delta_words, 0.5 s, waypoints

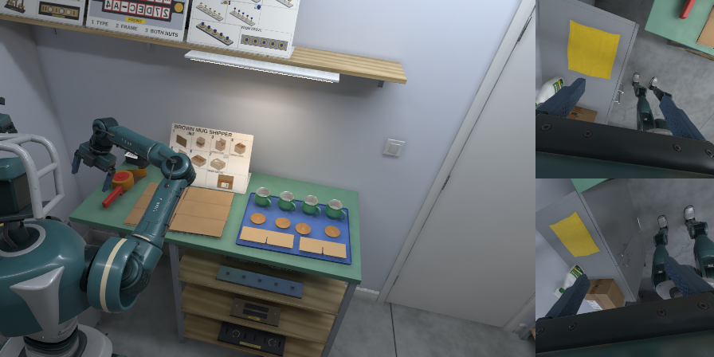R -537 747 936, -37 92 -12, 90 32 -30, 110. L -849 690 1004, 0 100 0, 99 0 -11, 110. Base. Camera 1104, 6 59 81, 100 -10 0

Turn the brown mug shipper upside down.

R left 57 down 45 near 4 tipnear 17 cw 17 tipleft 24 L right 0 B500500500
